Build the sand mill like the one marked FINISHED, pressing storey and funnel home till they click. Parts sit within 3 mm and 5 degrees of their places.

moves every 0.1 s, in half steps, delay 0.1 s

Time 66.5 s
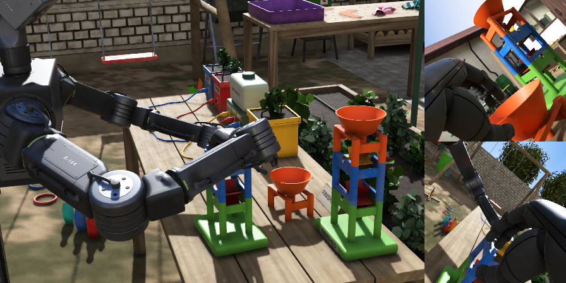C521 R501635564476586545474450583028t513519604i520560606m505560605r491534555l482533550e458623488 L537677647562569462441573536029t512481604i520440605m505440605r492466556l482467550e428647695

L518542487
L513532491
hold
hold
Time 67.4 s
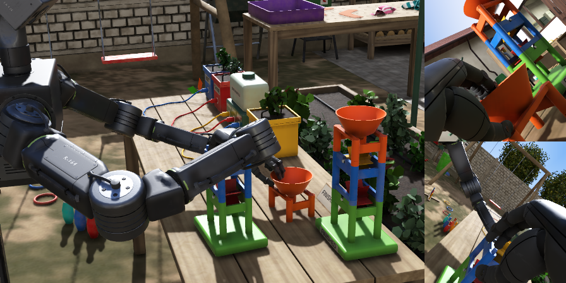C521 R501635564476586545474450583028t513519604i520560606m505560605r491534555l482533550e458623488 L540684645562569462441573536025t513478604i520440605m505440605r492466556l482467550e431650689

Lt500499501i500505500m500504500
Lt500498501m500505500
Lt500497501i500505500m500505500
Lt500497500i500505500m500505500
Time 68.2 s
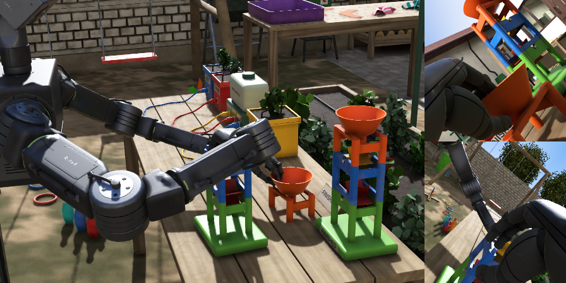C521 R501635564476586545474450583028t513519604i520560606m505560605r491534555l482533550e458623488 L540684645562569462441573536008t513470605i520449606m505450606r492466556l482467550e431650689

Lt500495500m500498500
Lt500495500
Lt500497499i500503499m500503499
Lt501484493i499511497m500511496r500500498l500500498
Lt504469481i497519492m499518491
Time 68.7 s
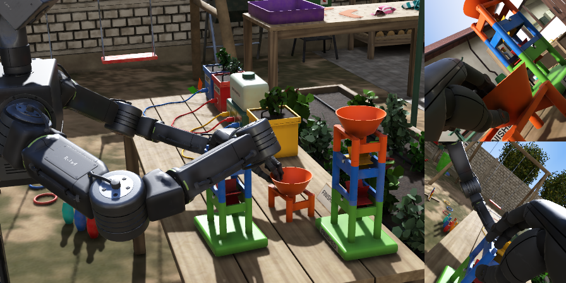C521 R501635564476586545474450583028t513519604i520560606m505560605r491534555l482533550e458623488 L540684645562569462441573536003t513465605i520449605m505450605r492466556l482467550e431650689

Lt507460468i495523488m498522487r500500497l501500498
L497488499t506462471i495521489m498520488l501499498
L497464499t504469479i495518491m498518490r500500498
L493436497t503473483i496516492m498516491r500500498l500500498
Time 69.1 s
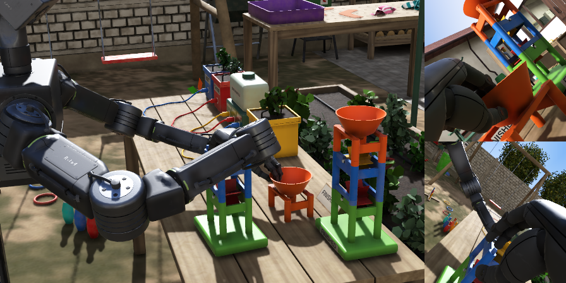C521 R501635564476586545474450583028t513519604i520560606m505560605r491534555l482533550e458623488 L540683645562569462441573536000t514462603i521452605m506451605r492466553l483467547e431649690

L484406491i495516493r500500498l500500498
L474384484500502500500t504469481i494516493m498518490r500500498
L467374477t506466477i496518491m497520488r500500498l500500498
L463372475499504498500t508464473i500522489m498521487r500500498
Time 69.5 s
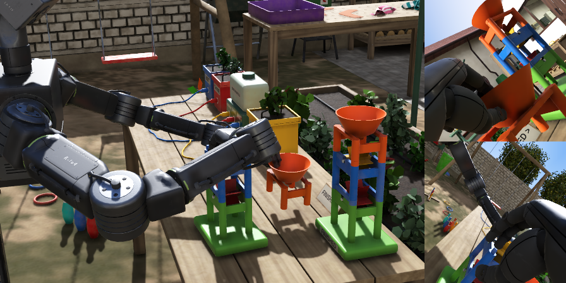C521 R501635564476586545474450583028t513519604i520560606m505560605r491534555l482533550e458623488 L538667644562569462441572536000t511462603i515452605m505452605r492466550l482467545e430639699

L460374474t509462471i499523488m499521486r500499498l500499498
L459374472i496522488
L461374471500502500500t507462471
L461374471r499499499l500499499
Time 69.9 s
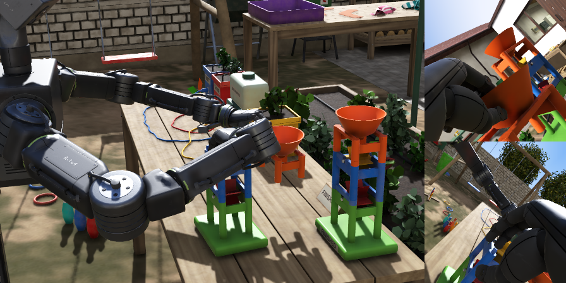C521 R501635564476586545474450583028t513519604i520560606m505560605r491534555l482533550e458623488 L531646639562568461442573537000t513462603i519452605m505452605r492465548l482466543e429624706

L458374471500504500500
L455376470
L452378465
L444384461500504500500e487396502
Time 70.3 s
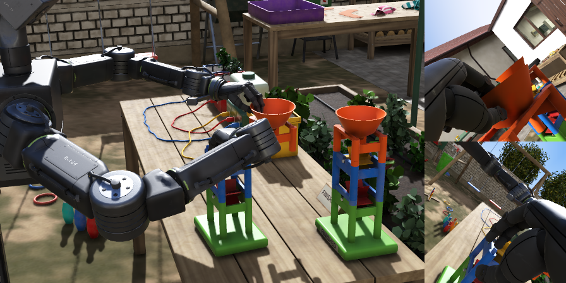C521 R501635564476586545474450583028t513519604i520560606m505560605r491534555l482533550e458623488 L525625634561569461443573537000t513462603i519452605m505452605r491465547l482465543e427607709

L435392452e482408503
L425412445500504500500e484428499
L411446435500506500500e488462501
L405480429e496490501
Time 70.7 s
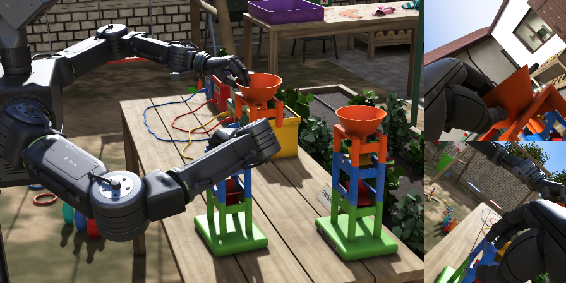C521 R501635564476586545474450583028t513519604i520560606m505560605r491534555l482533550e458623488 L514609626561569460443573538000t513462603i519452605m505452605r491465547l482465543e425594709

L408510434500506500500
L422528444
L447538462498504501500t507463472m498522485r500499499
L468536478
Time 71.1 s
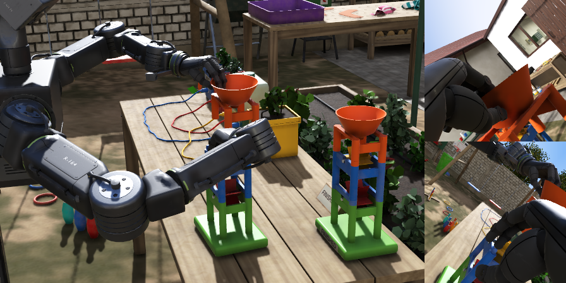C521 R501635564476586545474450583028t513519604i520560606m505560605r491534555l482533550e459623488 L500610615559569458444573540000t513462603i519452605m505452605r491465547l482465543e425597709

hold
L492510496
hold
hold
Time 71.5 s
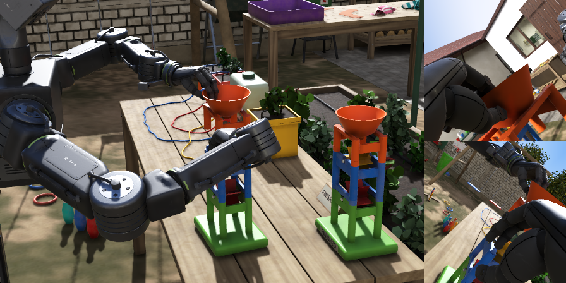C521 R501635564476586545474450583028t513519604i520560606m505560605r491534555l482533550e459623488 L497614613559569457444573540000t513462603i519452605m506452605r491464547l482465542e426599709

hold
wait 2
L497516502496498498500
L495534503491496497500
L495546503489496498500
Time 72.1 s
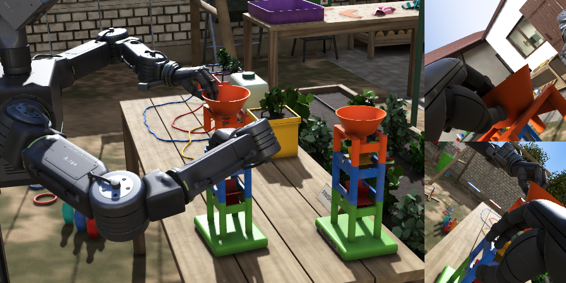C521 R501635564476586545474450583028t513519604i520560606m505560605r491534555l482533550e459623488 L497616613559568457444573539000t513462603i519452605m506452605r491464547l482465542e426603709

L496544505489496498500
L497530502492496498500
hold
hold
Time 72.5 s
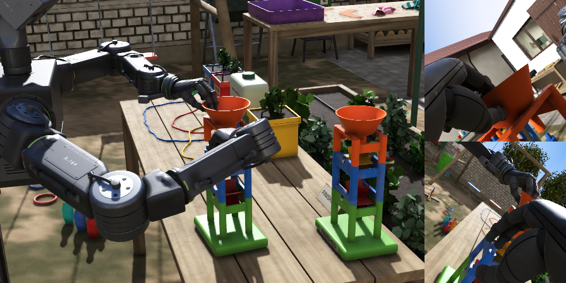C521 R501635565476586545474450583028t513519604i520560606m505560605r491534555l482533550e459623488 L497622613561565455444576533000t513462603i519452605m506452605r491464547l482465542e426610710

hold
hold
Lt507464473m498523484
hold
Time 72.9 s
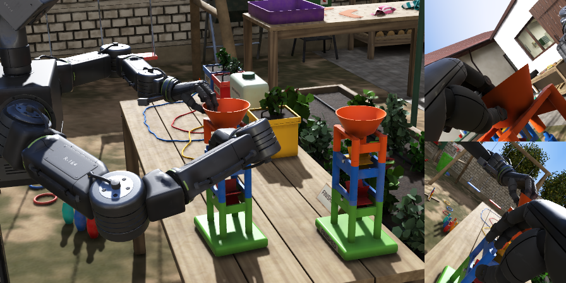C521 R501635564476586545474450583028t513519604i520560606m505560605r491534555l482533550e459623488 L497623613561565455444576533000t513462603i519452605m506452605r491464547l482465542e426611709

L497498499
hold
hold
L497500499500502500500
L497504499500504500500
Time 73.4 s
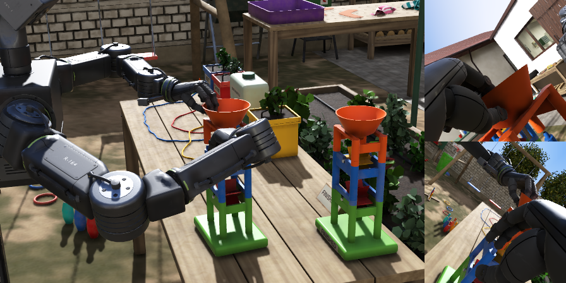C521 R501635564476586545474450583028t513519604i520560606m505560605r491534555l482533550e459623488 L497623613561565455444576533000t513462603i519452605m505452605r491464547l482465542e426611709

L496508501
L497510502
L497512502e498504501
L498512501
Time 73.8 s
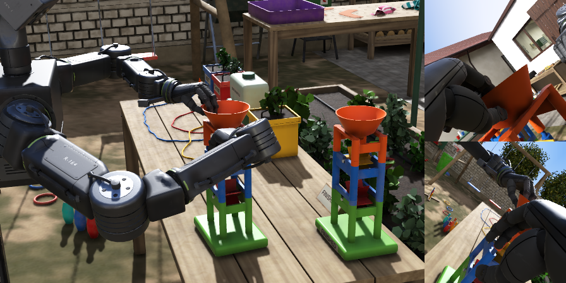C521 R501635564476586545474450583028t513519604i520560606m505560605r491534555l482533550e459623488 L497624613560565454444576534000t513462603i519452605m505452605r491464547l482465542e425612710

L497512499
L497514499
L497510499
L498506501
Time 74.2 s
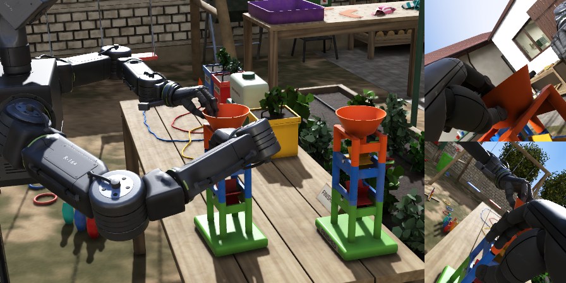C521 R501635564476586545474450583028t513519604i520560606m505560605r491534555l482533550e458623488 L497627613560565454444576534000t513462603i519452605m505452605r491464547l482465542e426613709

Lt506464474i496523487
L498498501
hold
hold
hold
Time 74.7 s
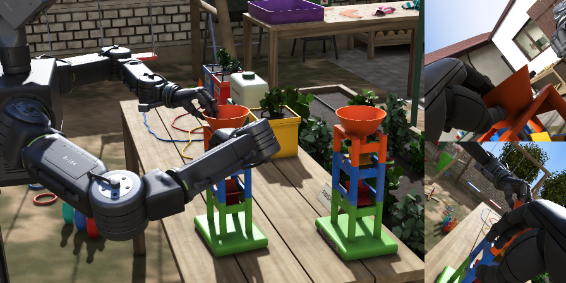C521 R501635564476586545474450583028t513519604i520560606m505560605r491534555l482533550e458623488 L497627613560565454444576534000t513462603i519452605m505452605r491464547l482465542e425613710

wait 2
Lt505467478i496521489m499521485
Lt502484492i499510496m499510494
Lt500501500i499500500m500500501
L497500499i499499500m500499500
Lt500501500i499498500m501499500
Lt500501499i500498499m500498499
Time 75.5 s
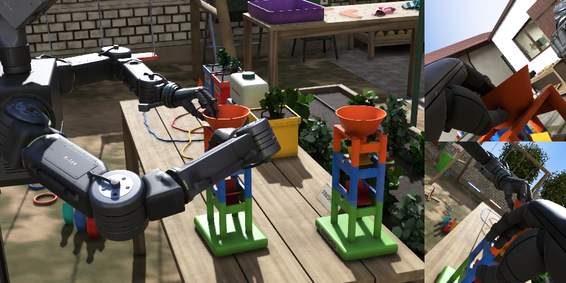C521 R501635564476586545474450583028t513519604i520560606m505560605r491534555l482533550e458623488 L497627613560565454444576534002t513465603i519450606m505450606r491464547l482465542e425613709

Lt500503500i500497500m500497500
Lt500509501i501494500m500494500r500501503l500501503
Lt500509501i501496500m500496500
Li501499500m500499500r500502506l501502505
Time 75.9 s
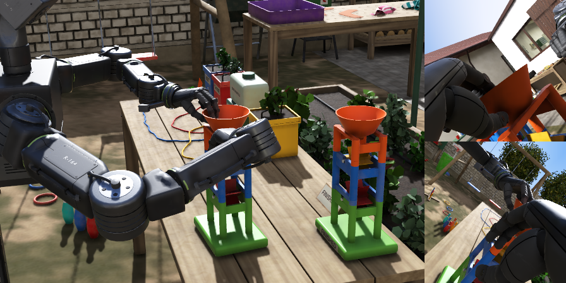C521 R501635564476586545474450583028t513519604i520560606m505560605r491534555l482533550e458623488 L497627613560565454444576534012t513470604i519445605m505445605r492465548l482465544e426613709

Li500502500m500502500r500501503l500501502
L493486505505502504500l500500501
L486468512510502510500t500501501i500501500r500500502l500500501
L478450518514502517500
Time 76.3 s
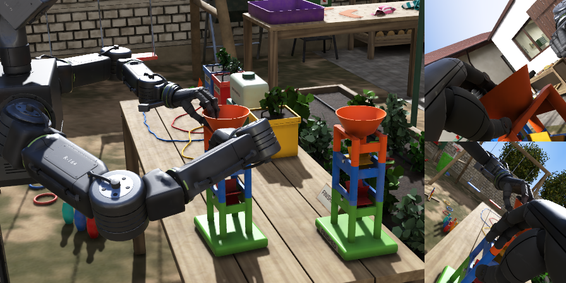C521 R501635564476586545474450583028t513519604i520560606m505560605r491534555l482533550e458623488 L497626613559566454443575535016t513475604i520447605m505446605r492466552l482467547e425609710

L473440521518500522500
L479442515520500525500r500500502l500500501
L493448505525500529500l500500501
L512460489527502532500l500500501
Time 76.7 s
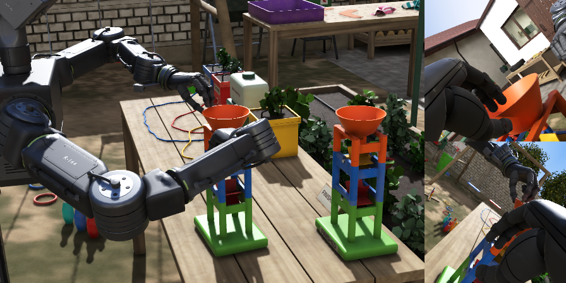C521 R501635564476586545474450583028t513519604i520560606m505560605r491534555l482533550e458623488 L493617616550578461435563542016t512475605i520447605m505447605r492466555l482467548e422592710

L530472477529502536500l501500501e527366430
L540480467531500537500
L547484463531500537500
L547486463529500536500l500500501
